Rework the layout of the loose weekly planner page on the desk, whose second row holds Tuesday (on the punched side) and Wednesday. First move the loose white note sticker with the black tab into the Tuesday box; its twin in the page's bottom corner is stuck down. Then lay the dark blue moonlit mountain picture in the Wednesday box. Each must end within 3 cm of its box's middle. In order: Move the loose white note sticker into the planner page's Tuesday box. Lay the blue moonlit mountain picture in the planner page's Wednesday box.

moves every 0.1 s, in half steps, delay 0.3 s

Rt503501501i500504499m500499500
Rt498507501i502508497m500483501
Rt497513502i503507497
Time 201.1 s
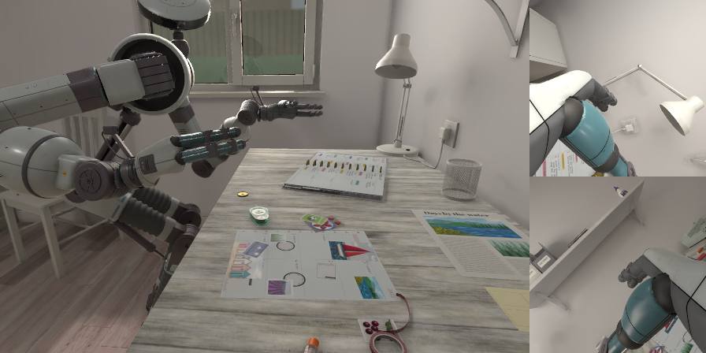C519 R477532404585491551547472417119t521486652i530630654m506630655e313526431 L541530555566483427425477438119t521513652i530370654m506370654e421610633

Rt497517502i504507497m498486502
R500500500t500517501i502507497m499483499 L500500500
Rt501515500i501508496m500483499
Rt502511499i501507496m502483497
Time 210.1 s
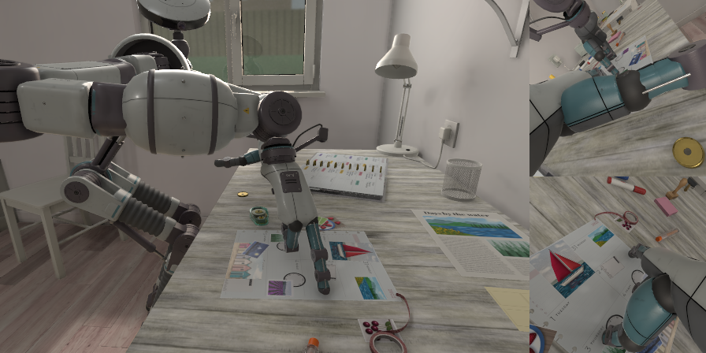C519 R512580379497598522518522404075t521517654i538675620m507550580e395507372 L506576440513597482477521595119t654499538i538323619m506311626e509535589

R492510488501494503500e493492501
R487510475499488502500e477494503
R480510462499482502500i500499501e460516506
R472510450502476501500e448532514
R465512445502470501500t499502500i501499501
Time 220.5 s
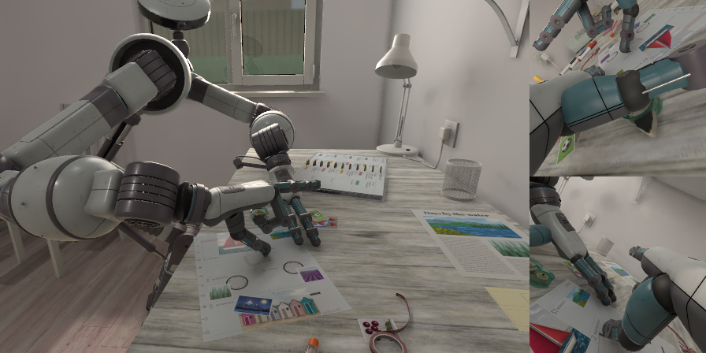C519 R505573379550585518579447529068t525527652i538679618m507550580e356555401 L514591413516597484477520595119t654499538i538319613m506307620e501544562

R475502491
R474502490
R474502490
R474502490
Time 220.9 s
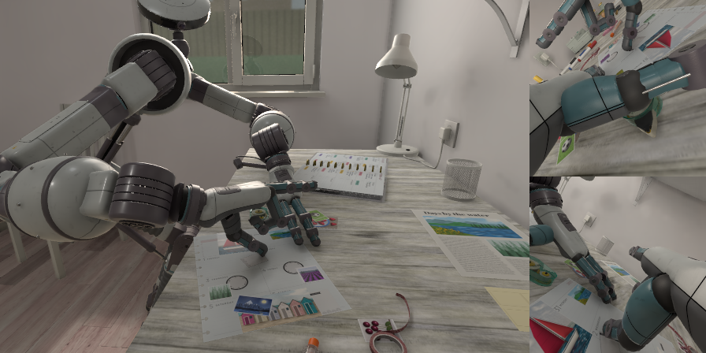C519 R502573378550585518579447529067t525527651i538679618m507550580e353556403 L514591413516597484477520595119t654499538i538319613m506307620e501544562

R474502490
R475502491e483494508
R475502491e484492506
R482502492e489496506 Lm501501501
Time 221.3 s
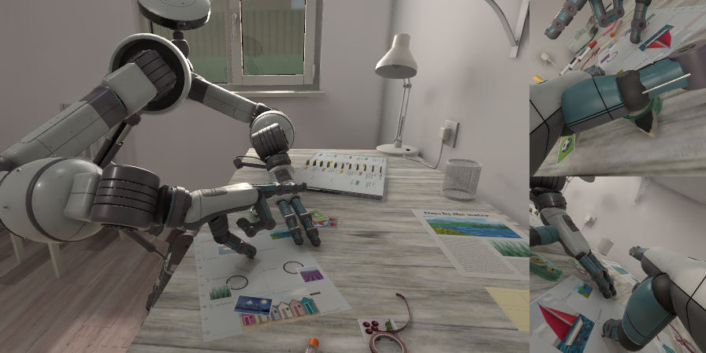C519 R497573376550585518579447529067t525528651i538679618m507550580e351556406 L514591413516597484477520595119t654499538i538319613m506307620e501544562

R491502496e496502505
R498502499e499502502
R500502500
hold
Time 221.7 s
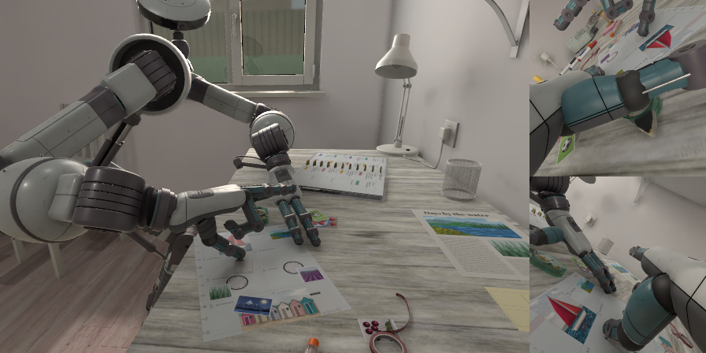C519 R493573374550585518579447529066t525528651i538679618m507550580e348556407 L514591413516597484477520595119t654499538i538319613m506307620e501544562

Lm500501501
hold
R498502499
R496502498
R490502498
R483502494 Lm500501501
R476502494
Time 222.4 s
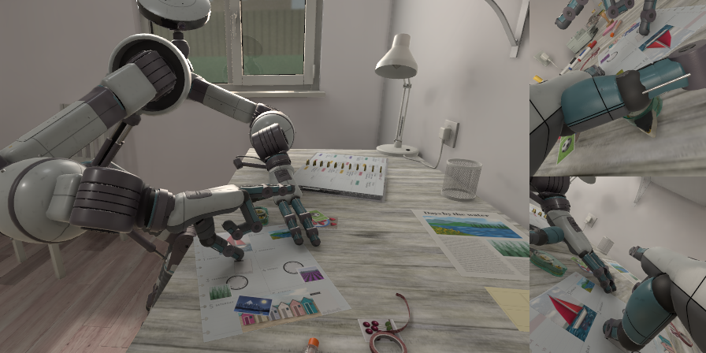C519 R492573374550585518579447529066t525528651i538679618m507550580e348556407 L514591413516597484477520595119t654499538i538319613m506307620e501544562

R473502492
R472502494
R474502495
R478502495
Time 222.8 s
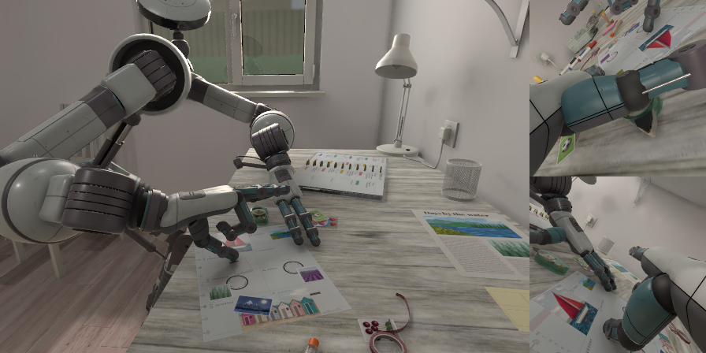C519 R489573374550585518579447529066t525528651i538679618m507550580e346556409 L514591413516597484477520595119t654499538i538319613m506307620e501544562

R485502495
hold
R496502498
hold
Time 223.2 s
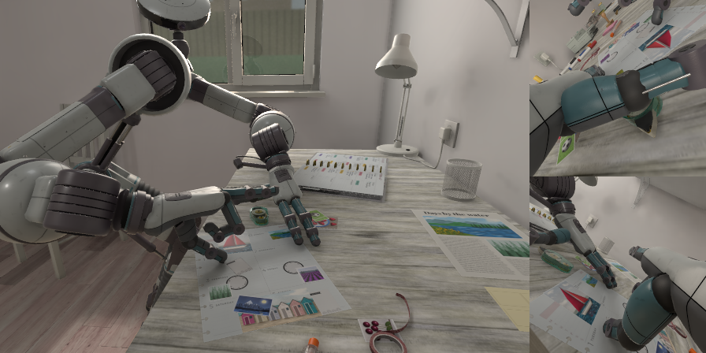C519 R484573372550585518579447529066t525528651i538679618m507550580e344557411 L514591413516597484477520595119t654499538i538319613m506308620e501544562

Rt501497500
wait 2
R500498500t500498500
R500492500t500499500 L500498500
R502482501499500502500 L500486500
R502476501498500504500t501501500 L499474502
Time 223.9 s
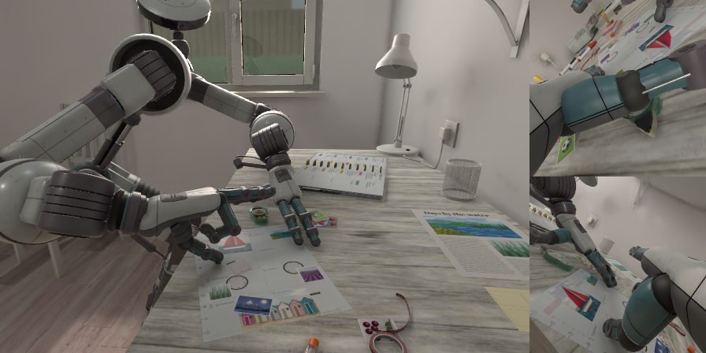C519 R483573372550585518579447529066t525528651i538679618m507550580e343557412 L514591413516597484477520595119t654499538i538319613m506308620e501544562

R504474500496498509500e497460477 L498470510503502503500m500501501
R508478497493498515500e500444465 L498474525504500506500i500501501
R514486493490496522500e509428451 L495476555507500514500
R517498490490496528500 L492480582509500519500m500501501
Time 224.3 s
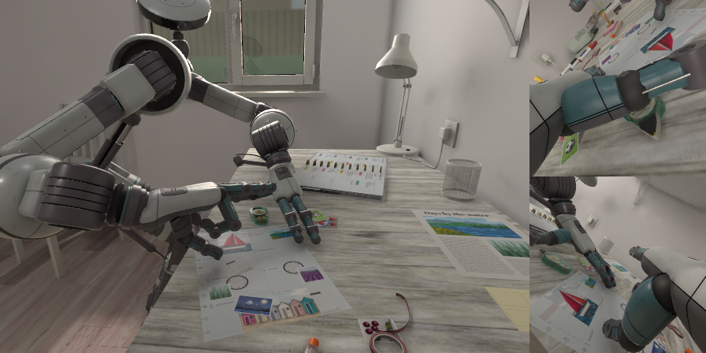C519 R483570372548586517580449530067t526528651i538679618m507550580e343553409 L514588414516597484477519595119t654499538i538320615m506308621e502542562

R521502487485496533500 L492476597511500525500i500501501e521482575
R522504486485494535500 L491480594511500525500e518484572
R523506484484494537500 L493490569509500519500m500501501e511490553
R523508484484494537500 L495508541507500514500i500501501
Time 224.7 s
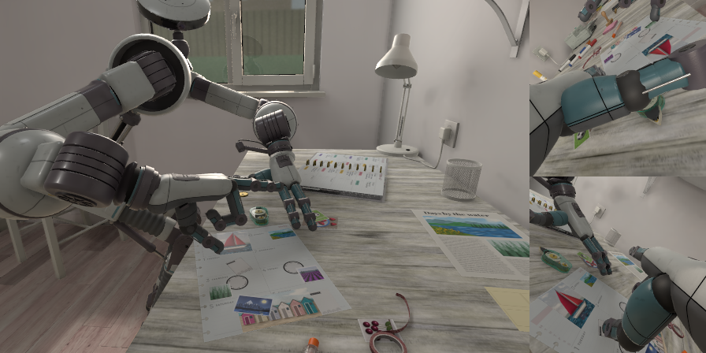C519 R485568370533593513587464535066t526528651i538679618m507550580e346537398 L512583426506599489476512596119t654499538i538321615m506309622e506540574

R521508483484496537500 L496522518
R519508482484496537500 L499530506m500501501
R519508482485494535500 L500522500i500501501
R518510484486494531500 L503512499m500501501
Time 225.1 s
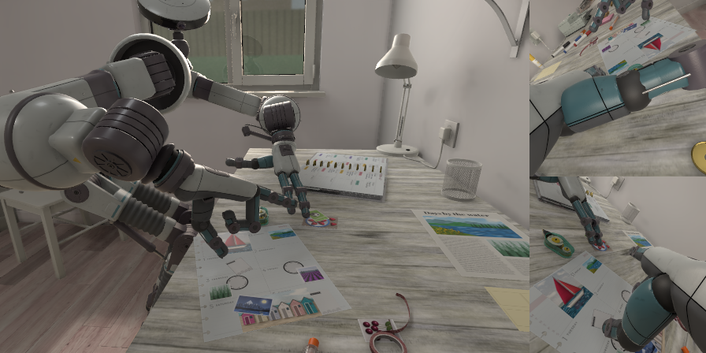C519 R488570367508600503591491541066t526528651i538679618m507550580e357520387 L510582439495600494475505597119t654499538i538322617m506310623e507539582

R515512487489496526500 L507508494m500501501
R511512490491498520500e546484481 L510506487i500501501m499501501
R505514494494498513500e526506490 L510504483m499501501e501490478
R502520495e512518497 L512504483
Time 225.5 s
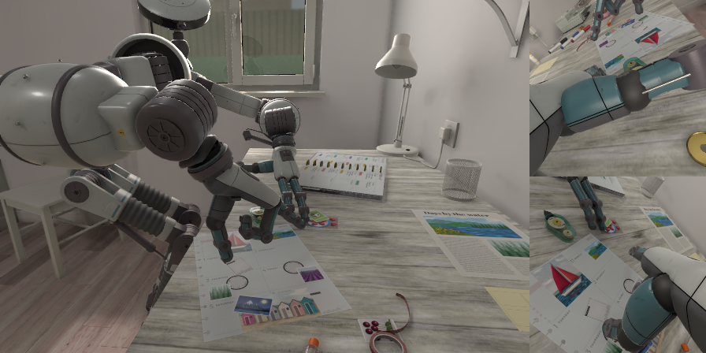C519 R491572363485599493588516544066t526528651i538679618m507550580e370509379 L510585439495600493475505597119t654499538i537323617m507308620e506541582

R502522496497500501500e507514499 L509500489i500501501m499501501
R500526500e500512500 L502498495m499501501
R502524501e499506502 L503488499m500501501
R500522500e500502500 L502478501i500501501
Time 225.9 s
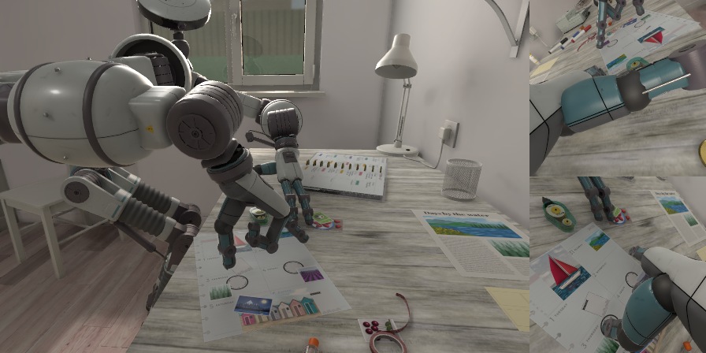C519 R492575362478597489586524544066t526528651i538679618m507550580e373511378 L512586436495600493475505597119t654499538i537324618m507307619e506540579

R500518500 L498478499m500501501
R500510500i500501499 L500478500
R500508500 Li500501501
L503498499m500501501
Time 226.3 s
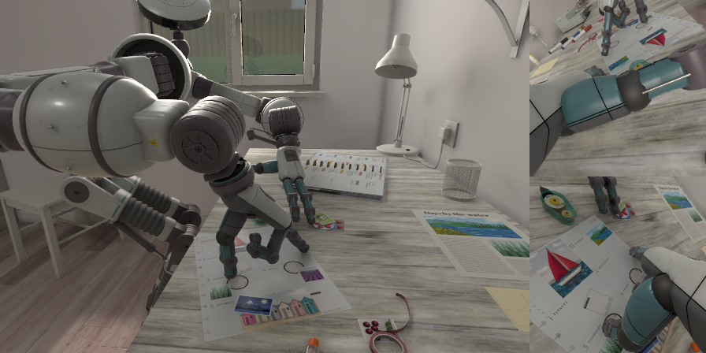C519 R492580362478597489586524544067t526528651i538680616m507550580e373512378 L513583436494600494475504597119t654499538i537325619m506308619e507538578

Rt501501500i500501499
Li500501501
Lm500501501
Ri500501499 L500504500
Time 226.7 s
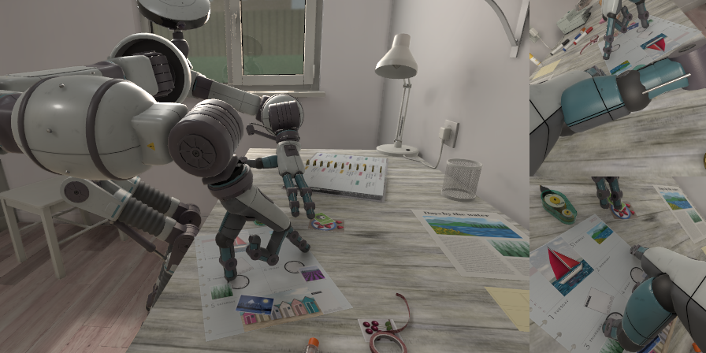C519 R492580362479597489586524544067t526528651i538681615m507550580e373512378 L513581436494600494475504597119t654499538i537326620m506309621e507537578

L500510500i500501501
L500518500m500501501
Ri500499501 L500524500
L501524498i500501501
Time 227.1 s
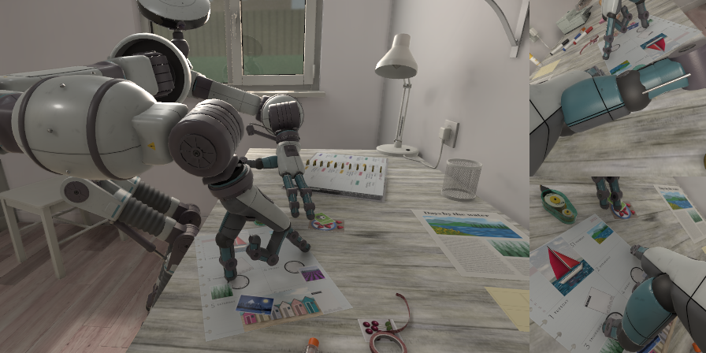C519 R492580362478597489586524544067t526528651i538682614m507550580e373512378 L512582436494600494475504597119t654499538i537327621m506310621e507538578

Ri500498502 L501514498m500501501
L496508498502494501500m500501501
L490506498502488501500m500501501
L481504494502478501500m500501501
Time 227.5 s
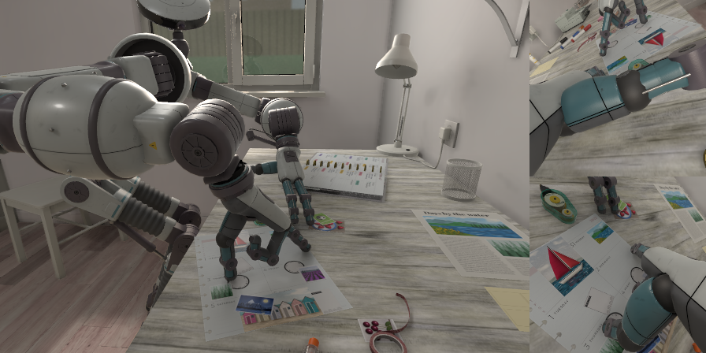C519 R492580362478597488586525544068t526528651i538682613m507550580e374512378 L512585435495600494475505597119t654499538i537327622m506309620e506540579

L474504490502470501500m499501501
L468504484504464500500e494508473
L467502481503462499500m499501501e491508465
L470502480503462499500e489508460
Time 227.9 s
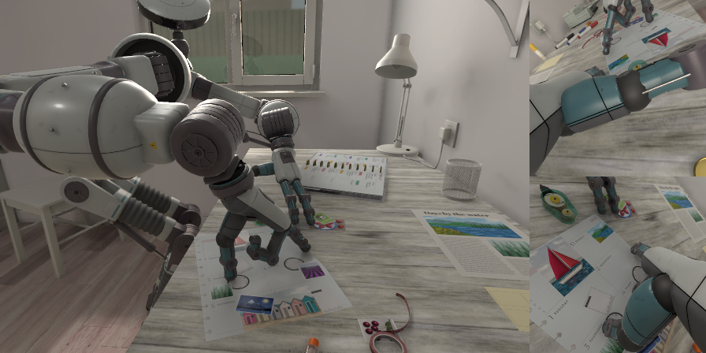C519 R492580362478597488586525544068t526528651i538682613m507550580e374512378 L509585434495600492462505592119t654499538i537327622m507309619e505542578

L474502480502464501500i499501501
L480502482502472501500
L488502488502482501500
L494498493
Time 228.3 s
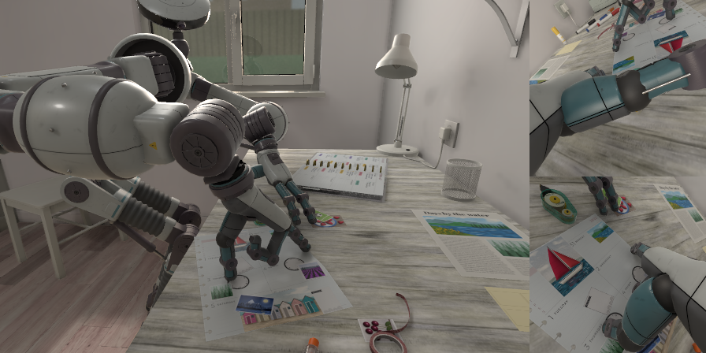C519 R492580362478597488586525544068t526528651i538682613m507550580e374512378 L503586431497600492440505580119t654499538i537328622m506309619e503545571

L499492497
L501484498
L501476498i500501501m500501501
L499472497
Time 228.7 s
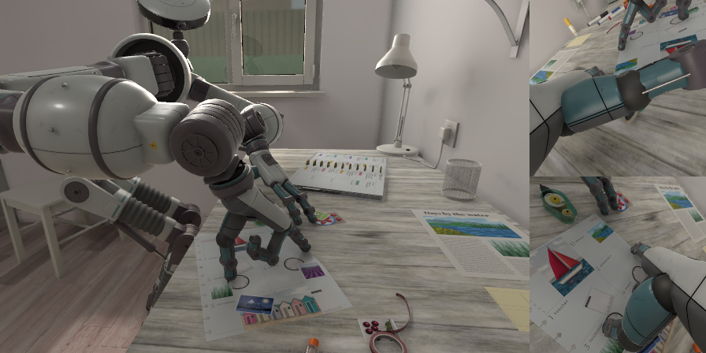C519 R492580362478597489586525544068t526528651i538682613m507550580e374512378 L501585429498600492434505575119t654499538i537328623m506310620e502546568

L498478499
L500486500i500501501m500501501
hold
hold
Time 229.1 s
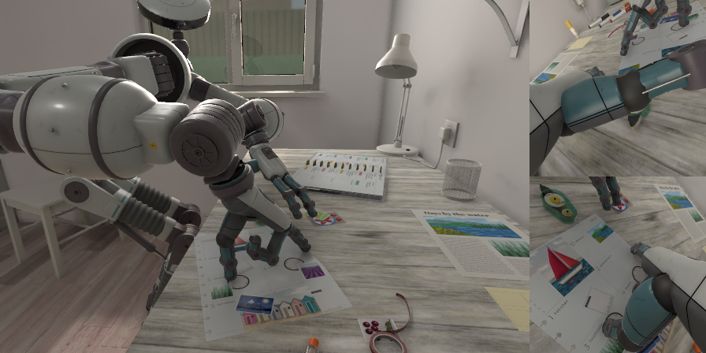C519 R492580362478597489586525544068t526528651i538682613m507550580e374512378 L501580429497600492434504575119t654499538i537329623m506310621e503544567

Li500501501m500501501
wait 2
R498506499 L501498498i500501501m500501501
R496506500500502500500 L500496500
R492506503500508500500 L502492501e506488501
R487506505500514500500 L501488503500502500500i500501501m500501501
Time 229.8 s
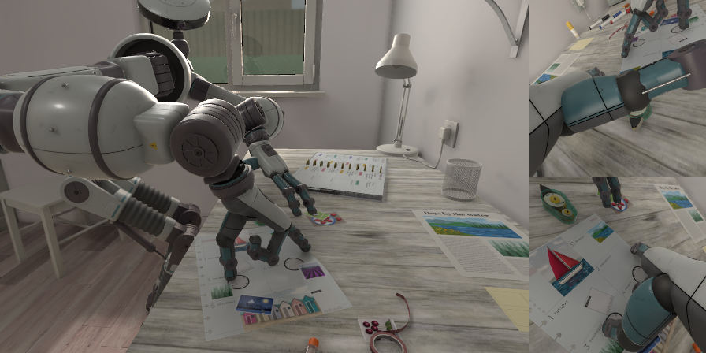C519 R492580362478597489586525544068t526528651i538682613m507550580e374512378 L501579429497600492434504575119t654499538i536330625m506312622e503543567

R480506506500522500500 L499486502500504500500
R474506508500528500500e463494514 L495486502499506502500
R469506510500534500500e455488517 L490486502499508502500m500501501
R471506511501538498500 L488486503497510503500
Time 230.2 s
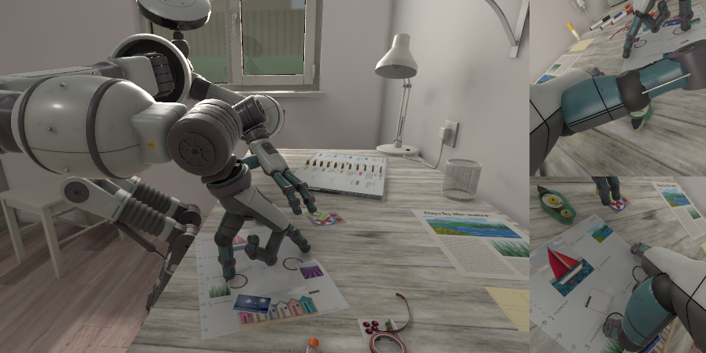C519 R490580363477597490589525539067t525528651i538682613m507550580e370512379 L501577430497600492434504575119t654499538i536331626m506313623e504541568

R473506507501540498500 L481490503497512503500
R478508505501540498500 L477496503497512503500m500501501
R484508502500538500500i500499501 L475498502497514503500
R490508498500536500500t502501500 L473500501497514503500
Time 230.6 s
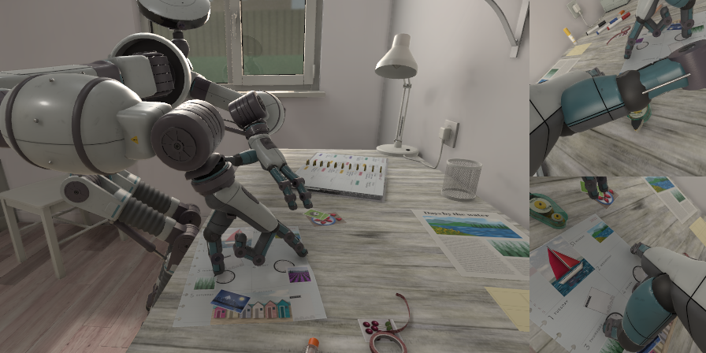C519 R485580365476597496596524517067t525528651i538681614m507550580e363511383 L499574430496599491439505579119t654499538i536332626m506314624e504541570

R496508494501536498500 L473502501498514504500m500501501
R500508489501536498500e492490503 L471504500498514504500
R508508486500536500500e501492498 L471504500496514505500
R515508485500536500500e509498495 L471502500496514505500m500501501
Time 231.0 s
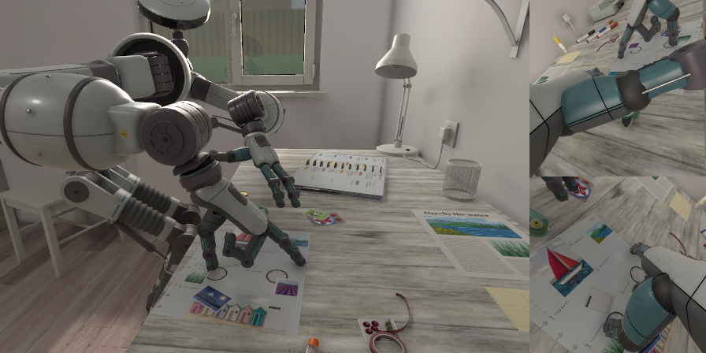C519 R483580365476597502597525492066t525529651i539681614m507550580e359510384 L494574431493599489447506585119t654499538i536332626m506314625e504542571

R520508485500536500500e517500492 L473502501497514503500
R524506485498536499500 L474502499498514504500
R528506486498536499500t501502500 L474504499498514504500m500501501
R533506490500536500500t501502500 L472504499496514505500
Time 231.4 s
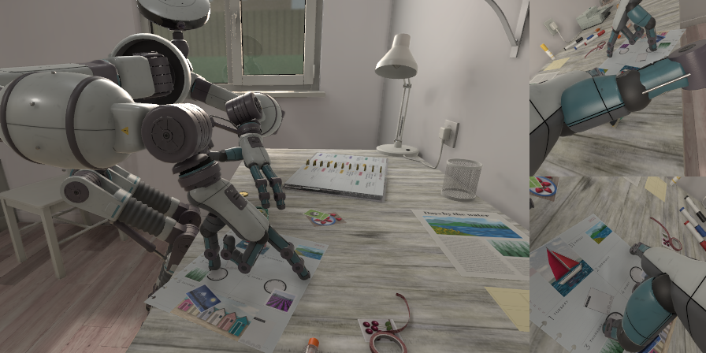C519 R485580363477597508592524469067t526527651i539680615m507550580e361509383 L488574431490599488455507589119t654499538i536332626m506316626e504545573

R536506494500538500500t501501500 L475504498496514505500
R536506498498538499500 L476504496497514503500m500501501e499502502
R537506506498538499500 L475504491497514503500e499498497
R538506513500538500500 L474506489498512504500
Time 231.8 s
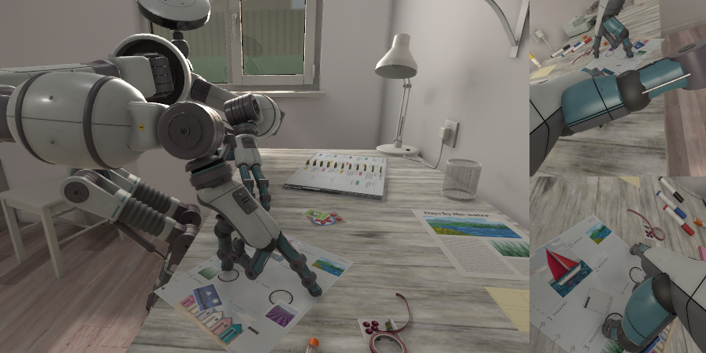C519 R490580361480597514582525448068t526527651i538680615m507550580e366509381 L482574431487598486464508593119t654499538i536332626m506316627e503546574

R539506520500540500500t502501500 L478508486498512505500m500501501
R539506526498540499500 L481508483497514503500
R537506536499540502500e551496483 L486508483497512503500
R537506545499540502500e554490482 L489508484497510503500m500501501
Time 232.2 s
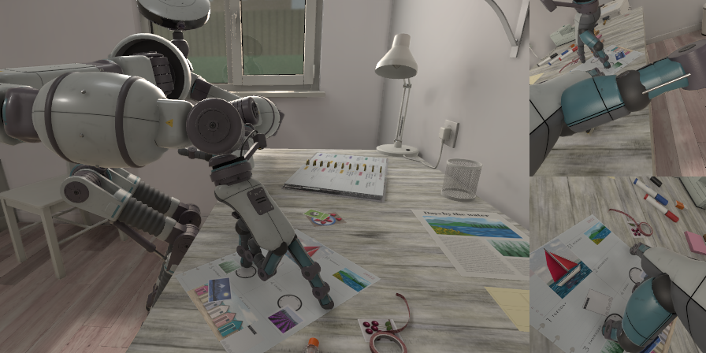C519 R498580362484597519565525428069t525525651i538680615m507550580e374509378 L477575429484598486473509596119t654499538i536332626m506317628e503546573

R537506549500542500500 L494508484497510503500
R535506553500540500500t502501500 L498506484499508502500
R531506553500538500500 L503508484499506502500m500501501
R526506549499534502500 L505506485
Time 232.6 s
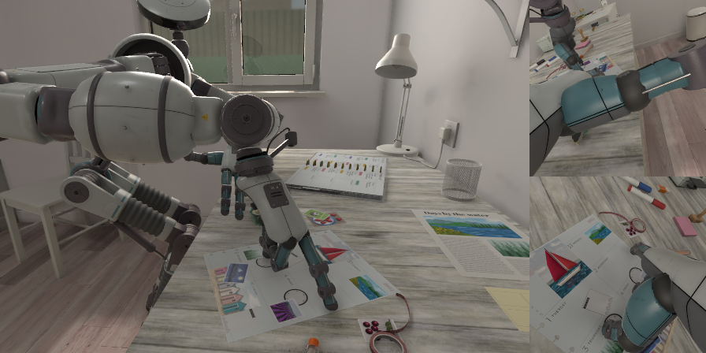C519 R505580370489597522543524413069t525526651i538681615m507550580e384509374 L474577426481597485481511598119t654499538i536332626m506318629e502548571

R521506540499528502500 L506506487
R517506531499520502500t501501500 L503504488m500501501
R509506519500512500500 L501504492
R504508511500506500500
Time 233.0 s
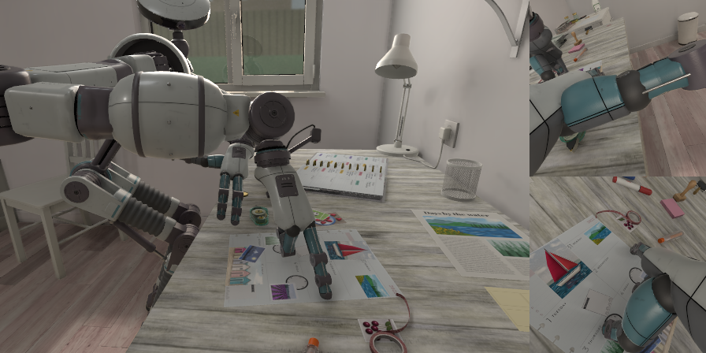C519 R511580380495597524520525405069t526526651i538681614m507550580e395509372 L474578423479597485484512598119t654499538i536332626m506319630e501548568

Rt502501500 L501500498m500501501
hold
Rt502501500 L503502499
Lm500501501
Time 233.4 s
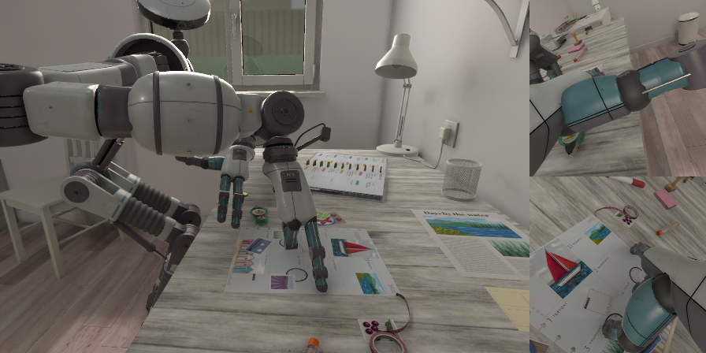C519 R513580383497597524513525404068t525527651i538681614m507550580e397509372 L474578422479597485484512598119t654499538i536332626m506320630e501548567

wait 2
R500498500 Lm500501501
R500490500
R498478499500498500500t501501500e494494499
R492470499500492500500t500501500 Lm500501501
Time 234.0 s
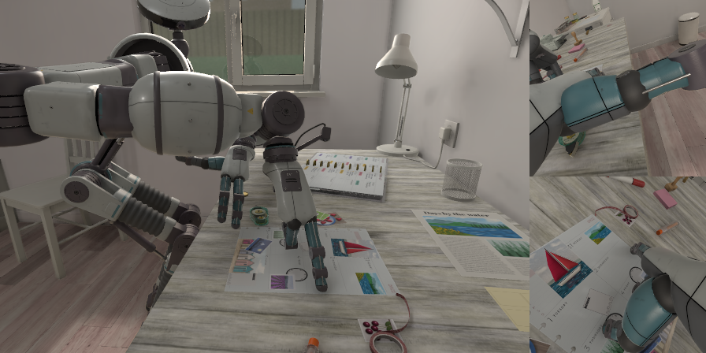C519 R513580383497597525513525404068t526527651i538681614m507550580e397509372 L474579422480597485484512598119t654499538i536332626m506321632e501548567

R483468495499484502500i500499501
R474474490501476503500
R467482485503468503500 Lm500501501
R462492481503462503500i500499501
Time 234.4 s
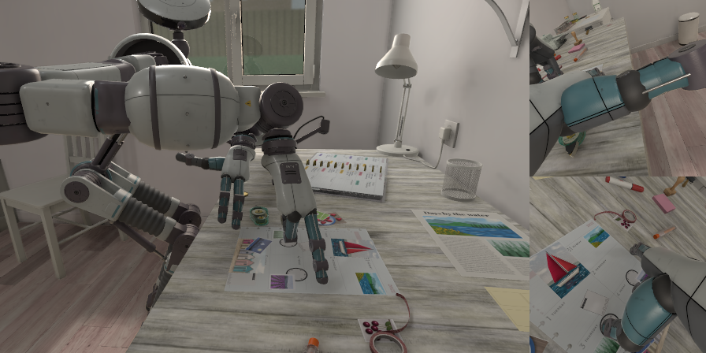C519 R511575382495597524518524405067t527528651i538680616m507550580e395508372 L474579422479597485484512598119t654499538i536332626m506322633e501548567

R458494477503460503500
R454496475503460503500e435500517 Lm500501501
R449496471505460504500i500499501e433496518
R445496471503460503500
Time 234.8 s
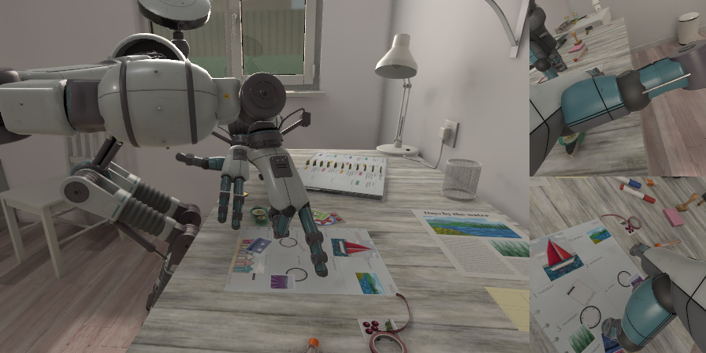C519 R504572379487596523540527412066t527528651i538679617m507550580e384510375 L474579421479597485484512598119t654499538i536332626m506323634e501548567

R441494480504462502500 Lm500501501
R440496493503460503500
R441494504505460504500i500499501
R443496514505460504500 L500502500499500497500m500501501
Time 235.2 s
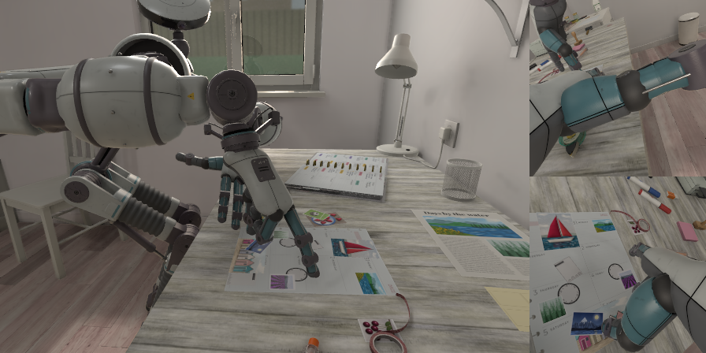C519 R493571374479595521562530427065t527528651i538678618m507550580e371510379 L474579421479597485484512598119t654499538i536332626m506324635e501548567

R443496516505460504500e447492525 L503504499497500492500
R445496515503460503500 L503506497496502485500
R449496512503460503500i500499501 L507508494497502483500
R452500514505460504500 L509510491497500483500
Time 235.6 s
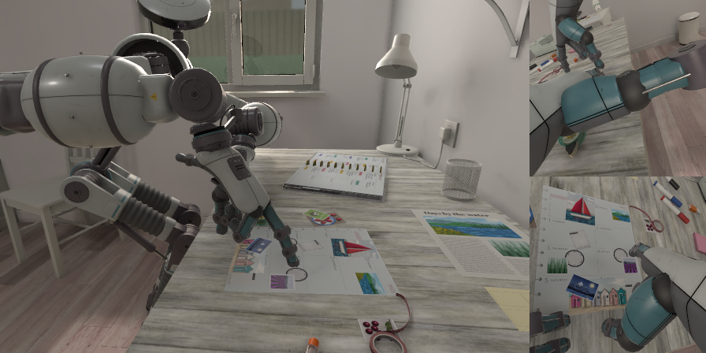C519 R481570375471594516579533449065t527528651i538677618m507550580e359510384 L475579421482597484485513598119t654499538i536332626m506326636e501548567

R458502512505460504500 L512510488495500482500
R459504513505462504500 L512510488495500482500
R463504519503468503500i500499501 L511510490496500485500
R468504523503476503500 L509510489496500485500e492518494
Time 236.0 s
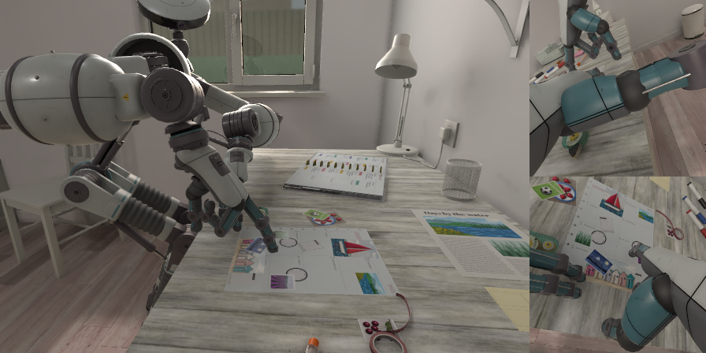C519 R470570378466594509590535473064t527528651i538676619m507550580e351510388 L477581419493598482487517598119t654499538i536332626m506326636e501548567

R480504520501484503500 L508506492497500488500e486528496
R488504512 L504504495e486530496
R496502505502498501500i500499501 L503502497499500497500e492518499
Le496508500
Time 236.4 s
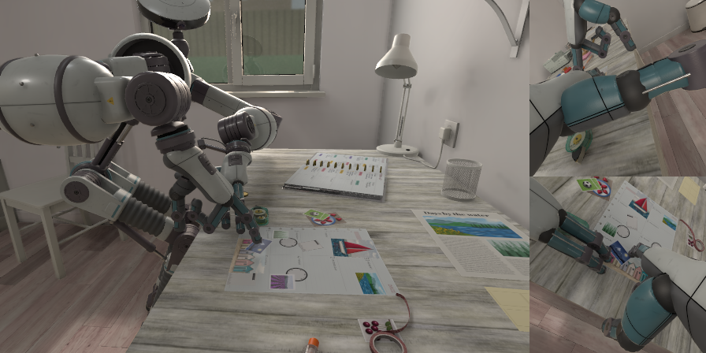C519 R464571381463593503592537491064t527528651i538675620m507550580e347510391 L479583417503598479489521597119t654499538i536332626m506326636e499551566

hold
hold
Ri500499501
R504500500 L503500499499500497500
